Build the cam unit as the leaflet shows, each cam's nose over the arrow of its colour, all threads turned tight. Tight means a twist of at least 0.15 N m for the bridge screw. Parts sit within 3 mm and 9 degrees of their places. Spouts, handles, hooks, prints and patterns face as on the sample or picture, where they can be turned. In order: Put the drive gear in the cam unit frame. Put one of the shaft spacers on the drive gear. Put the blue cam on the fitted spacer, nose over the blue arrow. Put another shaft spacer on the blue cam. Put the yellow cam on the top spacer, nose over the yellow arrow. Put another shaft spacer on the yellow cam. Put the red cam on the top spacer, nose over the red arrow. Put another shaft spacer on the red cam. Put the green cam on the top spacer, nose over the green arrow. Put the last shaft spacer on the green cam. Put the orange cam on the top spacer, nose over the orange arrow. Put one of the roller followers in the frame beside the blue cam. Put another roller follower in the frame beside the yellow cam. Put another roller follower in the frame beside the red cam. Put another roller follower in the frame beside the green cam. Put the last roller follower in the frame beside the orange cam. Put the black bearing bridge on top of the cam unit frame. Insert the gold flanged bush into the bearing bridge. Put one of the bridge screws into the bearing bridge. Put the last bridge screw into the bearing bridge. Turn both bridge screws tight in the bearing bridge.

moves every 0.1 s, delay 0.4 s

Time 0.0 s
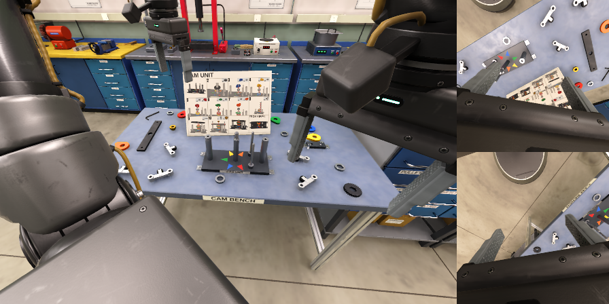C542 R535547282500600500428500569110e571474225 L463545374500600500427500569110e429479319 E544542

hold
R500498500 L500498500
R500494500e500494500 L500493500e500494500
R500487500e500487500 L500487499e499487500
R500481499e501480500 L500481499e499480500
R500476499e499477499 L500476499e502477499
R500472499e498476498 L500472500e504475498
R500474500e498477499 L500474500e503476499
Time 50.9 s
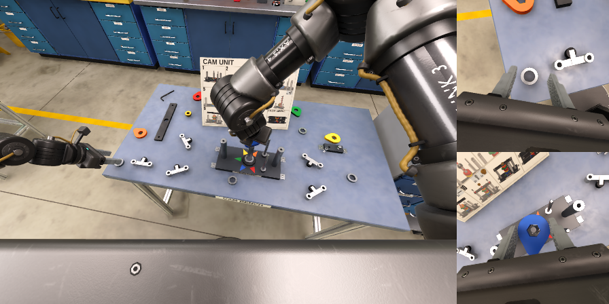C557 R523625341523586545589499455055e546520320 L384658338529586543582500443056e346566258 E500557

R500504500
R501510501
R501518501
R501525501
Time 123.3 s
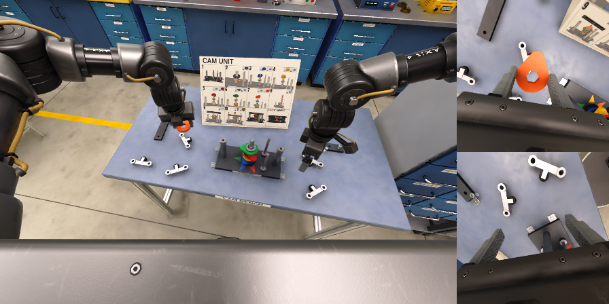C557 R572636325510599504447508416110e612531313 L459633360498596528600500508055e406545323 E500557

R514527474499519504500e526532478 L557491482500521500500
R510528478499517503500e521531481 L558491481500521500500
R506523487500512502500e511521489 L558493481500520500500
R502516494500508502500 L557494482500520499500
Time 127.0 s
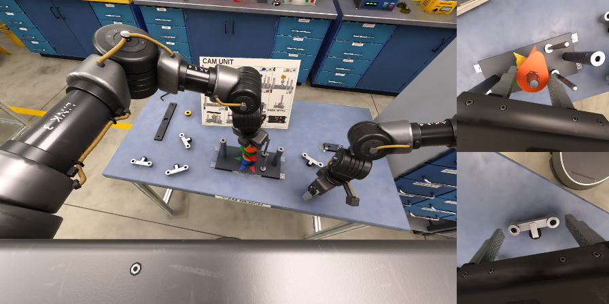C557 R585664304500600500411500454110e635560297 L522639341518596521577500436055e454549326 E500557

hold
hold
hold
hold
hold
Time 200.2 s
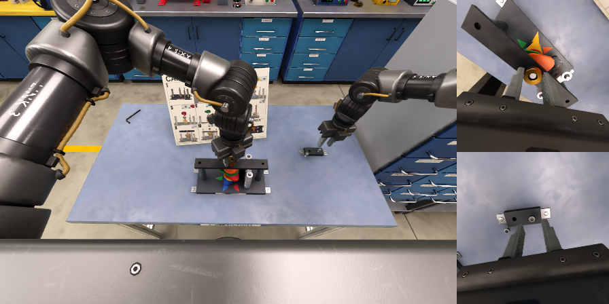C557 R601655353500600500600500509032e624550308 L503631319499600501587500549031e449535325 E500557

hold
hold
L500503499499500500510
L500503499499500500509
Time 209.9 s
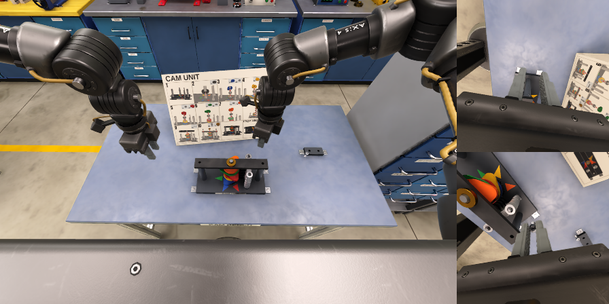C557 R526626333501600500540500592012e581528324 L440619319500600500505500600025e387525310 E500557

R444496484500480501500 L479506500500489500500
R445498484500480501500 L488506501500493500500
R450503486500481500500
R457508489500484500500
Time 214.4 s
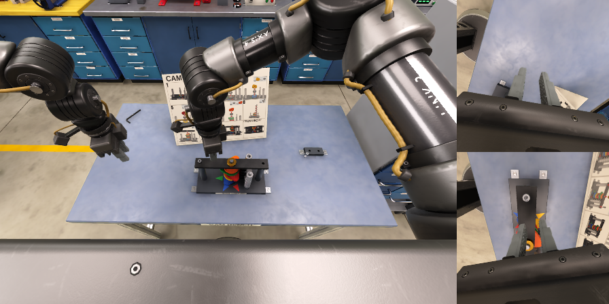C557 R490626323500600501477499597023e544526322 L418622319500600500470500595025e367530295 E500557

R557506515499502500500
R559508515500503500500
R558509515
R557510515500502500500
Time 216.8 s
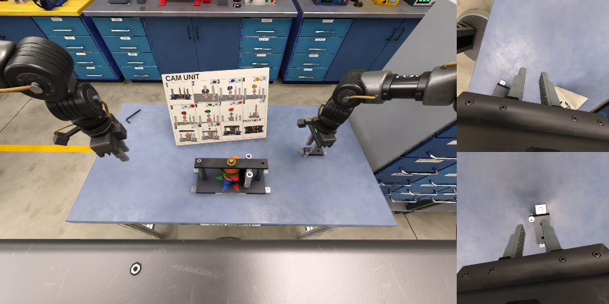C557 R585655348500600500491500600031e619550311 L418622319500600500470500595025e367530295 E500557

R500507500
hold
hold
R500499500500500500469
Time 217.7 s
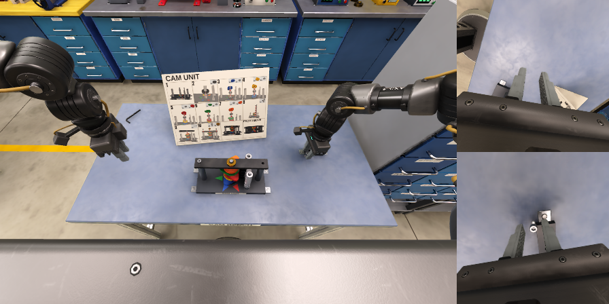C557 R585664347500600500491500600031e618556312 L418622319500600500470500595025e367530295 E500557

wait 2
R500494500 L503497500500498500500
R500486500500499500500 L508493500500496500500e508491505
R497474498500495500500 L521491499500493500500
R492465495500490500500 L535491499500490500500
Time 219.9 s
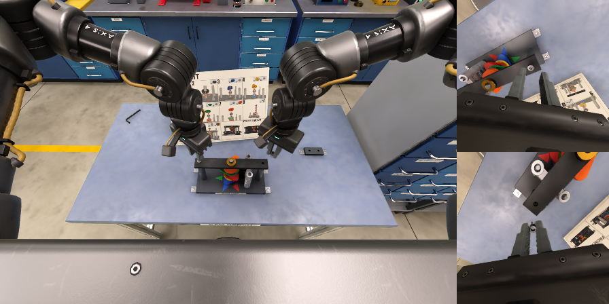C557 R535624321501600501418500558012e590526321 L475623320500600500422500563025e420528324 E500557

hold
hold
hold
hold
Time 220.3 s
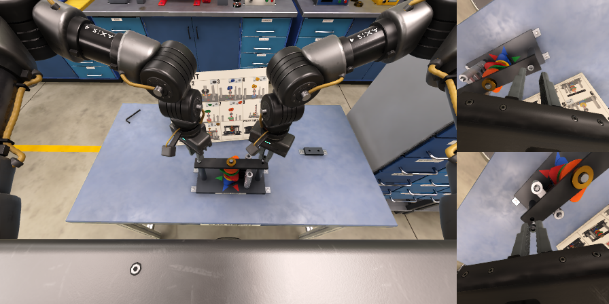C557 R529625319500600500414500551012e583527323 L475623320500600500422500563025e420528323 E500557

R501503500
R502507499
R501512499
R501514500
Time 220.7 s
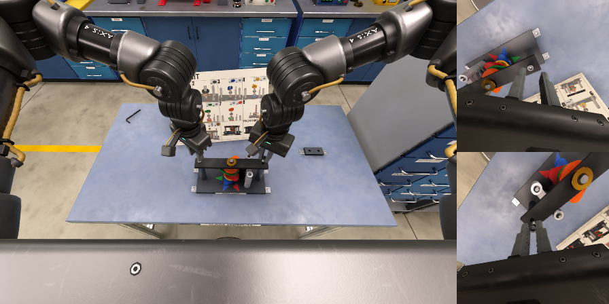C557 R530625318500600500414500551012e583527323 L475623320500600500422500563025e420528324 E500557

R500513500
R500509500
hold
R500501499
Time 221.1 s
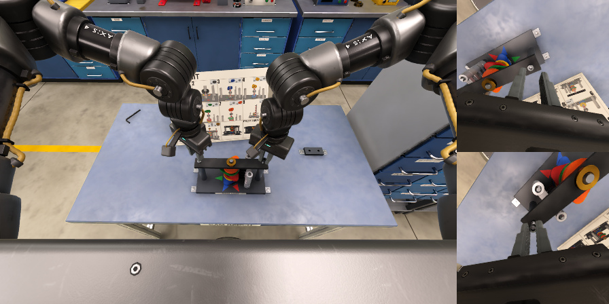C557 R530629318500600500414500551012e583529324 L475623320500600500422500563025e420528324 E500557

hold
hold
R501501500
R501501501
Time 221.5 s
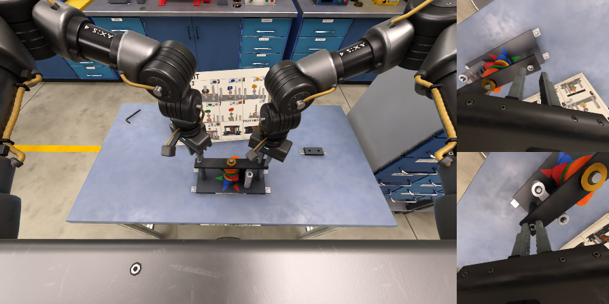C557 R530632318500600500414500551012e583533324 L475623320500600500422500563025e420528323 E500557

hold
R501500500500500499510
hold
hold
hold
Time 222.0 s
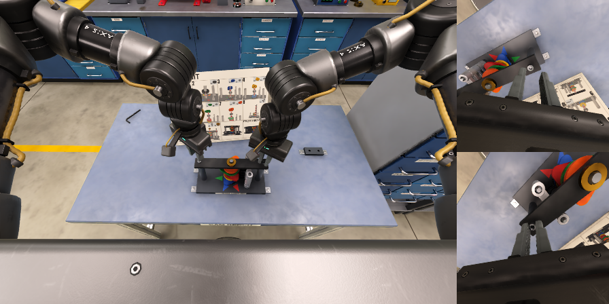C557 R530632319500600500414500551012e583533325 L475623320500600500422500563025e420528324 E500557

hold
R499500499
R498500498
hold
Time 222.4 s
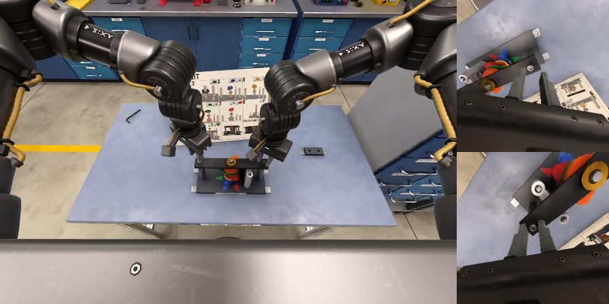C557 R530632319500600500414500551022e583533325 L475623320500600500422500563025e420528324 E500557

hold
hold
L502504499
L503508498
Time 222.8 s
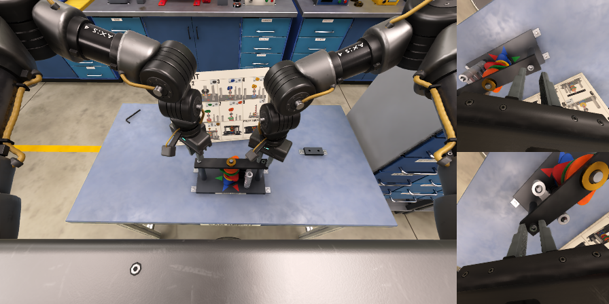C557 R530632318500600500414500551022e582533325 L475623320500600500422500563025e420528324 E500557

L502514498
L502518499
L501517499
L500513499
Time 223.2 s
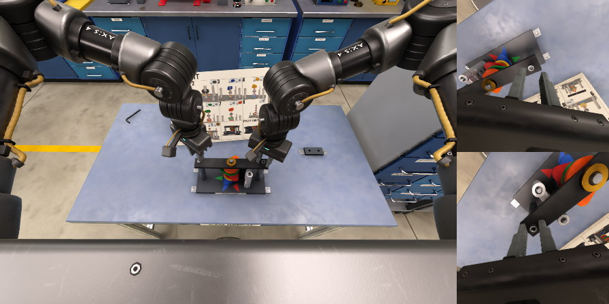C557 R530632318500600500414500551022e582533325 L475624319500600500422500563025e420528324 E500557

hold
L500502500
hold
R500500500500500500478 L500500500501500500475
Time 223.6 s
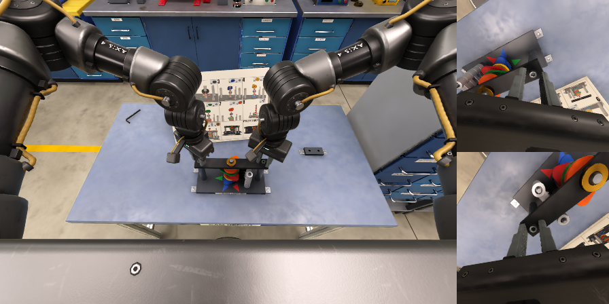C557 R530632318500600500414500551022e582533325 L476631319500600500422500563025e422534325 E500557

hold
hold
R500499499
hold
hold
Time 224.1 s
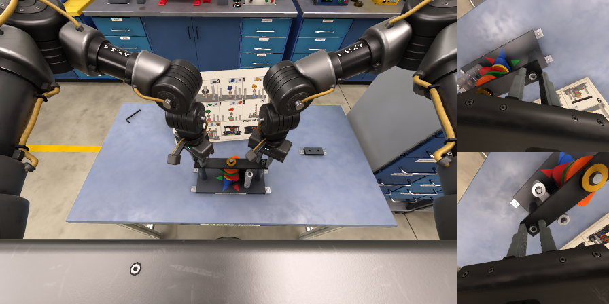C557 R530632318500600500414500551020e582533325 L476632319500600500422500563025e422535325 E500557

hold
hold
L500500500500522501500
R500499499500503500500 L500500500500544501500e504493500
R500499499500522500500 L500500500500555500500
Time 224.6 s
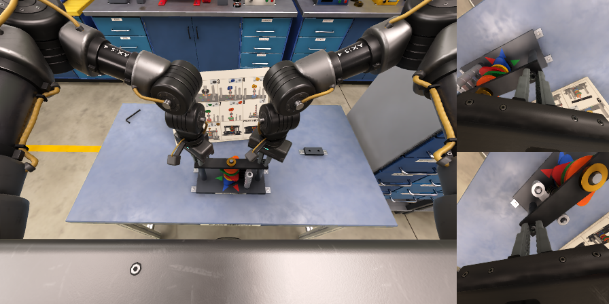C557 R530632318500600500414500551012e582533325 L476632319500600500422500563012e422535325 E500557

R500499499500543500500e501500500 L500500500500556500500
R500499499500554500500 L500500500500557500500
R501499499500556500500 L500500499500556500500e504493499
R501499499500557500500 L500500499500556500500
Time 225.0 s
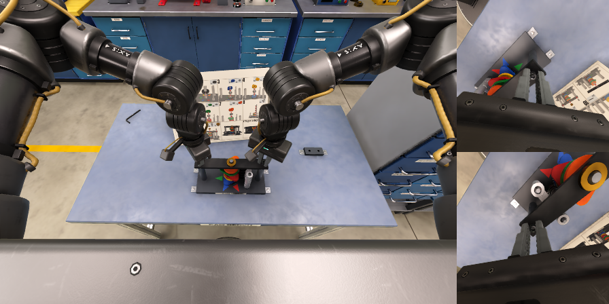C557 R530633318500600500416500554012e582533325 L476632319500600500452500588012e423535325 E500557

R501500499500558500500 L500500499500557500500
R501500499500557500500 L500500499500556500500
R501500499500557500500e501502500 L500500499500556500500e506493498
R501499498500558500500 L500500499500557500500
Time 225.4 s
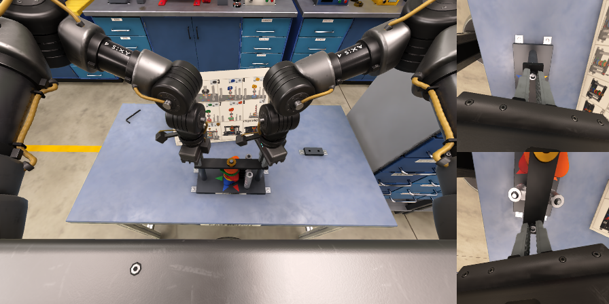C557 R530633318500600500475500597012e583534325 L476632319500600500529500596012e424532325 E500557

R501499498500557500500 L500500499500557500500
R501499498500557500500 L500500499500556500500
R501500498500557499500 L500500499501556500500
R500500498500557499500e500502501 L500500499501556500500e505493499
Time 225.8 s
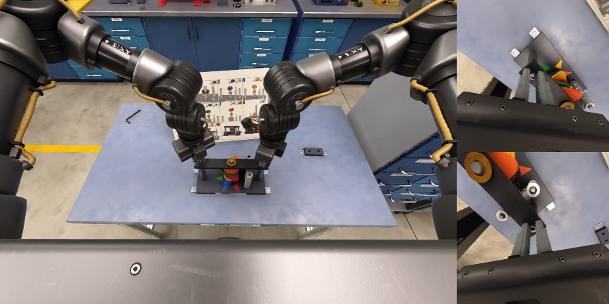C557 R530632318500600500552500585012e584536325 L476632319500600500589500546012e425530324 E500557

R500500498500557500500 L500500499500556500500
R500500498500558500500e498495500 L500500499500557501500
R500500498499557500500e496491499 L500500499500556501500
R500500498499558500500 L500500499500557500500
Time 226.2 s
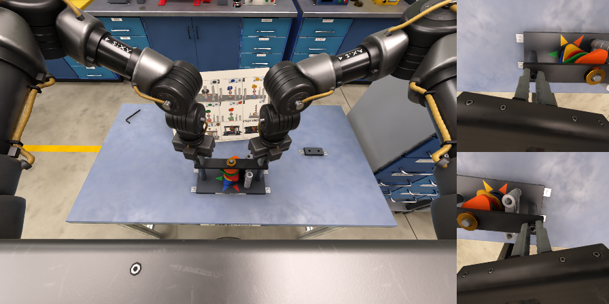C557 R530632318500600501597500523012e584538325 L476632319500600500595500469012e426528324 E500557

R500500498500557500500 L500500499500556500500
R500500498500557500500e501503500 L500500499500556500500e504493499
R500500498500557500500 L500500499500557500500
R500500498500557500500 L499500499500556500500
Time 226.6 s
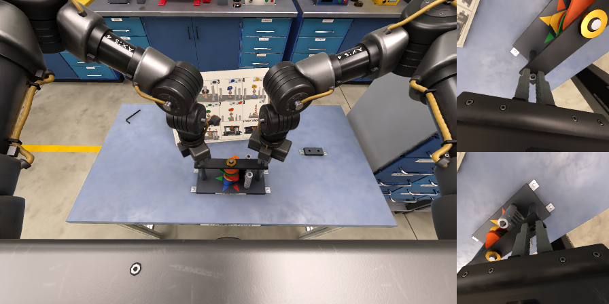C557 R530632318500600500584500446012e583536325 L476632319500600500544501410012e428525324 E500557

R500500498500557501500 L499500499500556500500
R499500498500557501500e502500500 L499500500500556501500e506492498
R500500498499557500500e496490499 L500500500500556501500
R500500499499557500500 L500500500500557500500
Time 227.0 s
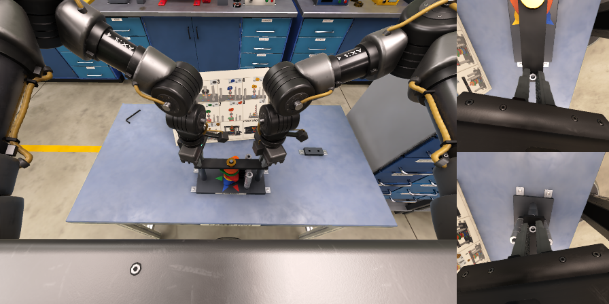C557 R530633318501600501520500402012e583537325 L476633319500600501466501406012e429523323 E500557

R500500499500554500510 L500500500500553500510
R500500499500535500500 L500500500500533500500
L500499500500513500500
L500499499
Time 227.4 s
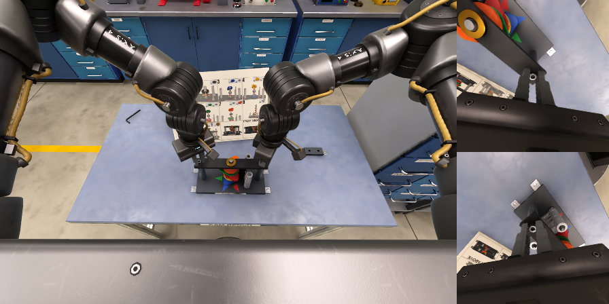C557 R530633318500600500444500417012e583537325 L476632319500600500409500458012e431521323 E500557

R499499500500497500500 L500500499500497500500
R499499500500478500500e499495500 L500500499500478500500
R500500500500457500500 L500500500500457500500
R501500500500446500500 L500500500500445500500e498503501
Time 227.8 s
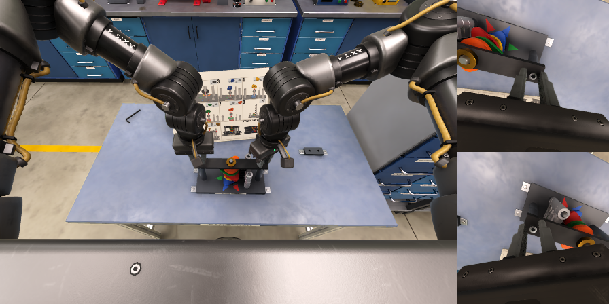C557 R530633318500600500416500446022e584537325 L476632319500600500400500497022e431520322 E500557

R500500500500444500500 L499500500500443500500
R500499500500443500500e497492499 L500500500500443500500
R500500500500442500500 L500500500500443500500
R500500500500443500500 L500500500500443500500
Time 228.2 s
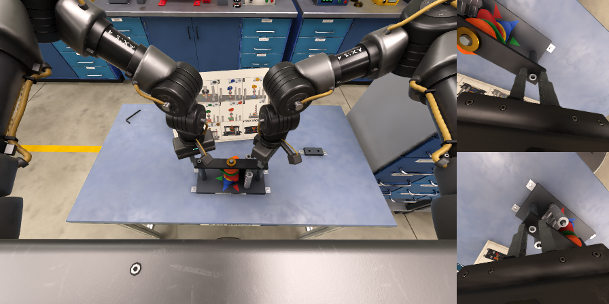C557 R530633318500600500443500418022e583537325 L476633319500600500409500459022e431521323 E500557

R500500500500443500500 L500500500500443500500
R500500500500443500500e497494500 L500500500500443500500e497504501
R500500500500443500500 L500500500500443500500
R500500499500443500500 L500500500501443500500
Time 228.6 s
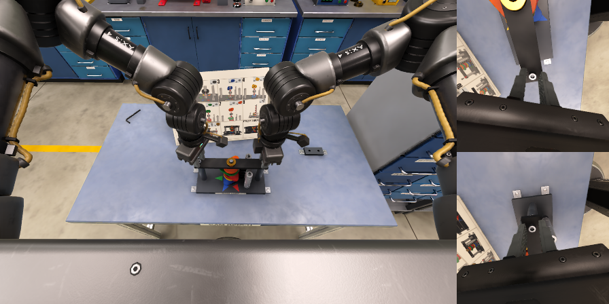C557 R530632318500600500519500402022e583534325 L476632319500600500467500406022e429523323 E500557

R500500499500443500500 L500500500501443500500
R500499500500444500500e496494499 L500500500500444500500e498504501
R500500500500444500500 L500500500500444500500
R500500500500443500500 L500500499500443500500
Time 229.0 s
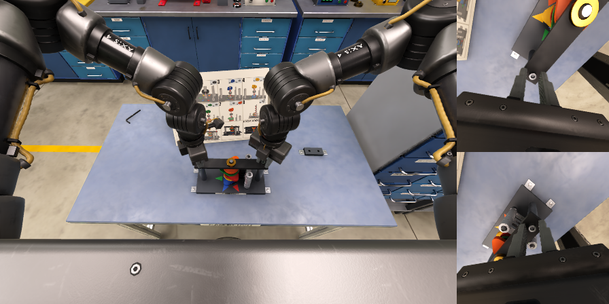C557 R530633318500600500584500446022e582533325 L476633319500600500545500411022e428525324 E500557

R500500500500443500500 L500500499500442500500e497505501
R500499500500444500500 L500499500500444500500
R500500500500443500500e496494499 L500499500500444500500
R500500500500443500500 L500500500500444500500
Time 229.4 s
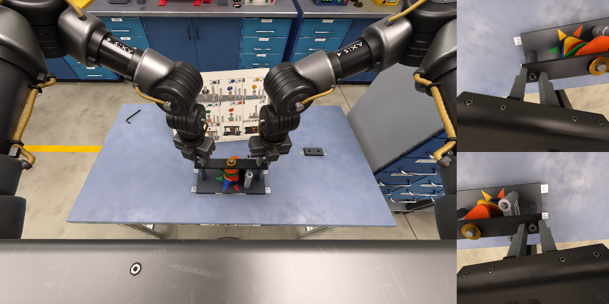C557 R530633318500600500597500523022e581531324 L476633319500600500596500471022e426528324 E500557

R500500500500443500500 L500501500500443500500
R499500499500443500500 L500500500500443500500e500504500
R500500499500444500500 L500500500500443500500
R500499500500443500500e497494499 L500499499500443500500
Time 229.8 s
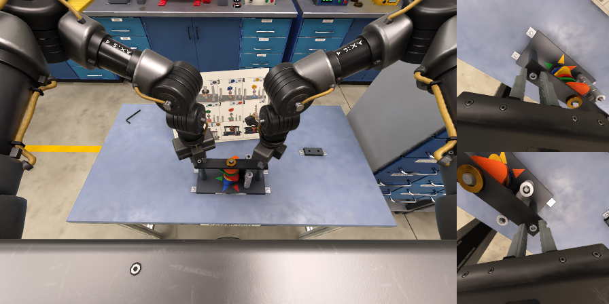C557 R530633318500600500550500586022e580529324 L476633319500600500587500549022e425530325 E500557

R501499500500444500500 L500500499500444500500
R500500500500443500500 L500500500500444500500
R500500500500447500500e496495499 L500501500500446500500e498504500
R500500500500466500500 L500500500500465500500
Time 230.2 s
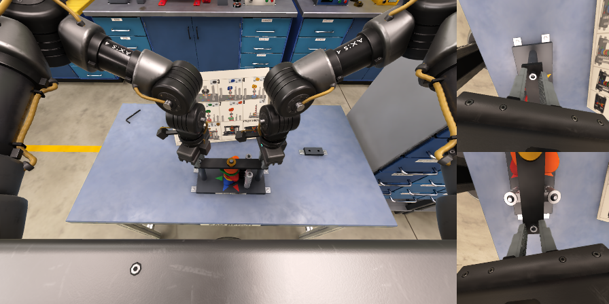C557 R530632318500600500473500596022e579528324 L476632319500600500525500597022e424532325 E500557

R500500500500486500500 L500500500500486500500
R500500499
R500500500500500500478 L500499500500500500478
hold
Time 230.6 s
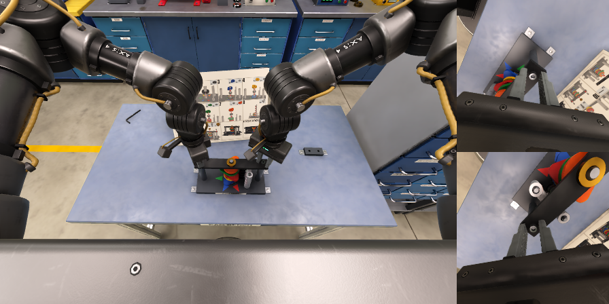C557 R530633318500600500414500552022e578526324 L476633319500600500452500588022e423534325 E500557

R500500500
hold
hold
hold
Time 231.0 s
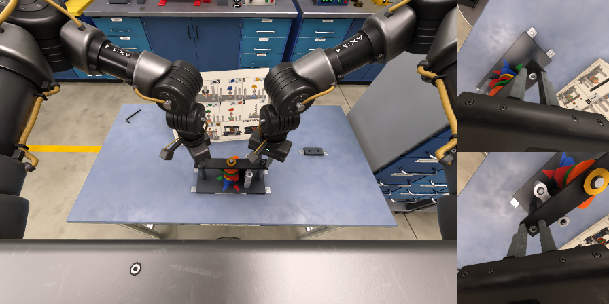C557 R530633318500600500411500547022e578525324 L476632319500600500447500585022e423534325 E500557

hold
hold
hold
hold
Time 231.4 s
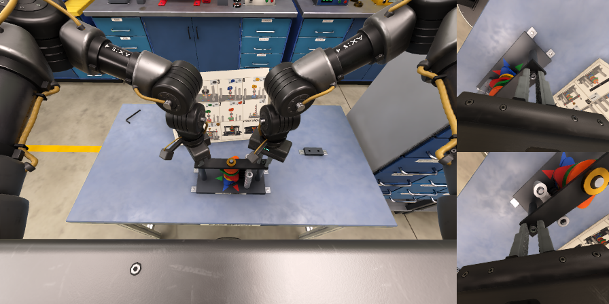C557 R530633318500600500412499547013e578525323 L476632319500600500447500585013e423534325 E500557

R500500499500522500500 L500500499500522500500
R500500499500545500500 L500500499500545500500
R501500499499556500500e501504500 L500500499500557501500
R501500499499557500500 L500500499500557501500e503493500
R501500499500557500500 L500500499500556500500
R501500499500557499500 L500500499500556500500e503493499
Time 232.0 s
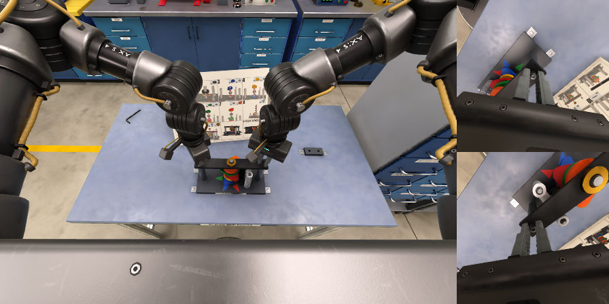C557 R530633318500600501416499555012e578525324 L476632319500600500456500590013e423534325 E500557

R501500499500557500500 L500500499500558500500
R501500499500556500500 L500500499500557500500
R501500498500557500500e502504501 L500500499500557500500e504494499
R501500498500558500500 L500500499500557500500
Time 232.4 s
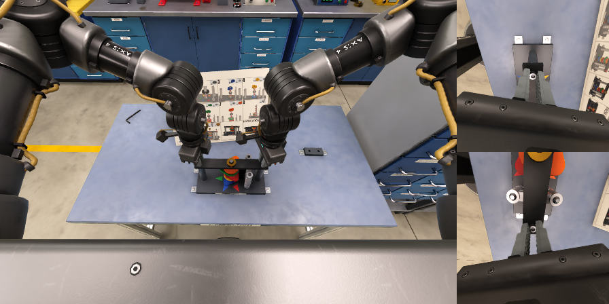C557 R530633318500600500481500598012e579527324 L476633319500600500533500594013e424532325 E500557

R501500498499558500500 L500500499500558500500
R501500498499557500500e501504500 L500500499500557500500
R501500498499557500500 L500500499500557500500
R500500498500557499500 L500500499500557500500e504494499
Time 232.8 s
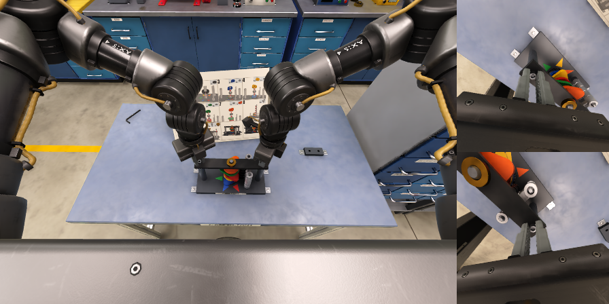C557 R530633318500600501557500582012e580529324 L476633319500600500591500541013e425530324 E500557

R500500498500557500500 L500500499500557500500
R500500498500557500500 L500500499500557500500e506493498
R500500498499558500500 L500500499500558500500
R500500498499556500500e500502500 L500500499500557500500
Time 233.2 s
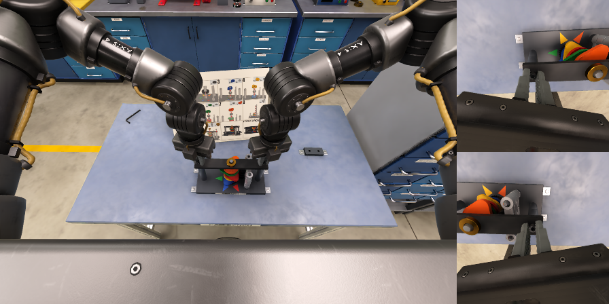C557 R530633318500600500599500515012e581531324 L476632319500600500593500463013e426528324 E500557

R500500498500556500500 L500500499500556500500
R499500498500556500500 L500500499500556500500
R499500498500557500500 L500500499500557500500e504494499
R499500498500557501500 L500500499500557500500
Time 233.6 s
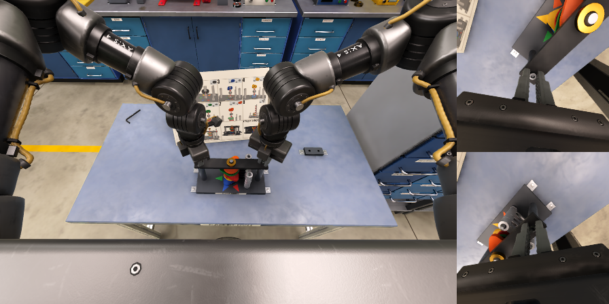C557 R530632318500600501579500438012e582533325 L476632319500600500537500407013e428525323 E500557

R499500498500557501500 L500500499500557500500
R499500498500557501500e502504500 L500500499500557500500e506493498
R499500499499557500500 L500500499500558500500
R499500499500553500510 L500500499500553500510
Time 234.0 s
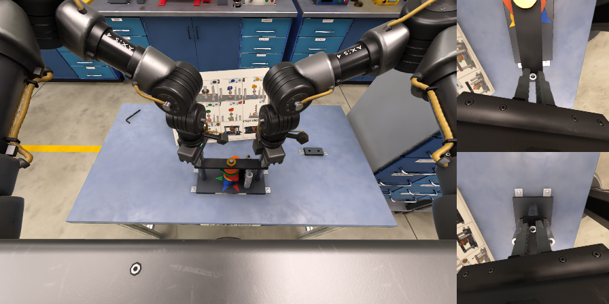C557 R530633318501600500511500401012e582535325 L476633319500600500459500409013e429523323 E500557

R499500499500535500500 L500500499500534500500
L500500499500514500500
hold
R500500500500496501500 L500500500500496500500
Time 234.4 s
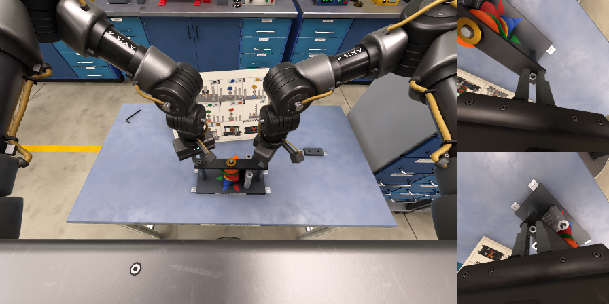C557 R530633318501600500436500424012e583537325 L476633319500600500405500467013e431521323 E500557

R500500500500478501500 L500500501500477500500
R501500500500457500500e498494499 L500500501500457500500e498503501
R500499500500445500500 L500500500500445500500
R499499500500443500500 L499500500500443500500
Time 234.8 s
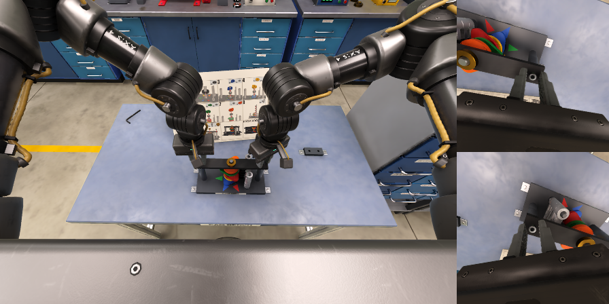C557 R530633318501600500415501447022e583538325 L476633319500600500400500497023e432520323 E500557

R500500500500443500500 L499500500500443500500e496505501
R500500500500442500500 L500500500500443500500
R500500500500442500500e495492499 L501500500500443500500
R500500500500443500500 L501500499500443500500
